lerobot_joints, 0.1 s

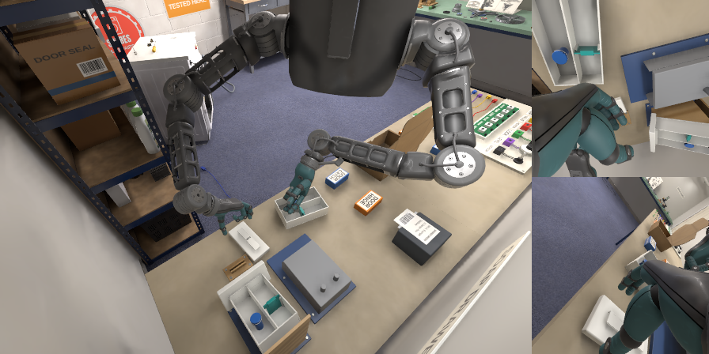R joints 61 45 -90 76 114 -76 -137, 460 -221 856, 12 23 -97, -89 46 0, 86, tips 15 -4 124, 24 97 125, 6 97 125, -10 40 66. L joints 54 22 -104 120 -5 -83 -78, 412 -43 975, 98 -22 -3, 6 14 99, 32, tips 15 -23 125, 24 -70 125, 6 -70 125, -10 -40 66. Torso joints 455. Base. Camera 864 96 1602, -62 -29 -72, -37 93 -6
{"right_j1.pos": 60.8, "right_j2.pos": 44.8, "right_j3.pos": -90.5, "right_j4.pos": 75.6, "right_j5.pos": 114.4, "right_j6.pos": -76.1, "right_j7.pos": -137.1, "right_grip.pos": 90, "right_thumb_x.pos": 14.8, "right_thumb_y.pos": -4.0, "right_thumb_z.pos": 124.1, "right_index_x.pos": 23.7, "right_index_y.pos": 97.3, "right_index_z.pos": 125.5, "right_middle_x.pos": 6.0, "right_middle_y.pos": 97.3, "right_middle_z.pos": 125.2, "right_ring_x.pos": -9.9, "right_ring_y.pos": 40.4, "right_ring_z.pos": 66.0, "left_j1.pos": 54.0, "left_j2.pos": 22.2, "left_j3.pos": -104.3, "left_j4.pos": 119.8, "left_j5.pos": -5.0, "left_j6.pos": -82.6, "left_j7.pos": -78.1, "left_grip.pos": 34, "left_thumb_x.pos": 15.0, "left_thumb_y.pos": -22.9, "left_thumb_z.pos": 124.5, "left_index_x.pos": 23.6, "left_index_y.pos": -70.1, "left_index_z.pos": 125.2, "left_middle_x.pos": 6.4, "left_middle_y.pos": -70.2, "left_middle_z.pos": 125.0, "left_ring_x.pos": -10.0, "left_ring_y.pos": -40.2, "left_ring_z.pos": 66.4, "t1.pos": 455.3, "forward.pos": 0.0, "left.pos": 0.0, "turn_left.pos": 0.0}

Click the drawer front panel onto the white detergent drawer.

{"right_j1.pos": 60.8, "right_j2.pos": 44.8, "right_j3.pos": -90.5, "right_j4.pos": 75.6, "right_j5.pos": 114.4, "right_j6.pos": -76.1, "right_j7.pos": -137.1, "right_grip.pos": 90, "right_thumb_x.pos": 14.9, "right_thumb_y.pos": -3.2, "right_thumb_z.pos": 124.1, "right_index_x.pos": 23.6, "right_index_y.pos": 97.3, "right_index_z.pos": 125.5, "right_middle_x.pos": 5.9, "right_middle_y.pos": 96.9, "right_middle_z.pos": 125.1, "right_ring_x.pos": -10.0, "right_ring_y.pos": 41.1, "right_ring_z.pos": 65.2, "left_j1.pos": 58.2, "left_j2.pos": 20.8, "left_j3.pos": -108.1, "left_j4.pos": 118.5, "left_j5.pos": -5.3, "left_j6.pos": -82.5, "left_j7.pos": -84.1, "left_grip.pos": 33, "left_thumb_x.pos": 15.1, "left_thumb_y.pos": -23.7, "left_thumb_z.pos": 124.0, "left_index_x.pos": 23.5, "left_index_y.pos": -70.2, "left_index_z.pos": 125.1, "left_middle_x.pos": 6.3, "left_middle_y.pos": -70.2, "left_middle_z.pos": 125.0, "left_ring_x.pos": -10.0, "left_ring_y.pos": -40.2, "left_ring_z.pos": 66.5, "t1.pos": 455.7, "forward.pos": 0.0, "left.pos": 0.1, "turn_left.pos": 0.0}
